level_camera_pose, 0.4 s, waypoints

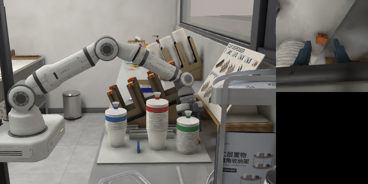R 241 516 1239, 17 91 -38, 91 0 42, 43. Camera 573, 0 26 96, 100 1 0
R560629560517591462591500542043

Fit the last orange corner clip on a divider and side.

R561636556518591463589500545043
